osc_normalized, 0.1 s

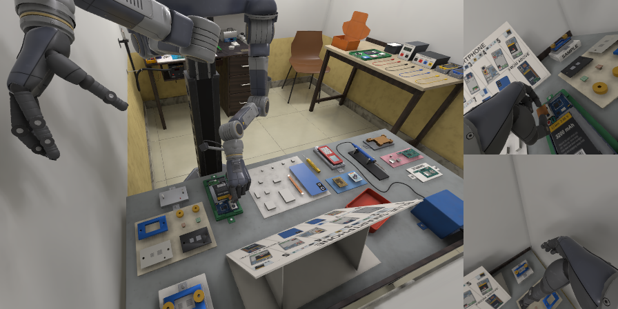R 614 -332 471, 38 43 -82, 58 -80 -15, 96, tips 15 -12 123, 21 106 124, 4 106 125, -13 107 122, -28 104 102. L 527 -62 41, 22 -9 -97, -96 12 -23, 9, tips 18 -29 107, 18 -62 108, 6 -45 64, -10 -42 57, -22 -41 52. Base. Camera 933 -218 654, -69 25 -68, 34 94 1

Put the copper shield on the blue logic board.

[0.000, 0.000, 0.000, 0.000, 0.000, 0.000, -1.00, 0.000, 0.000, 0.000, 0.000, 0.000, 0.000, 0.000, 0.000, 0.000, 0.000, 0.000, 0.000, 0.000, 0.000, 0.000, 0.024, -0.052, -0.039, 0.048, 0.039, 0.058, 1.00, 0.000, 0.000, 0.000, 0.000, 0.000, 0.000, 0.000, 0.000, 0.000, 0.000, 0.000, 0.000, 0.000, 0.000, 0.000, 0.000, 0.000, 0.000]
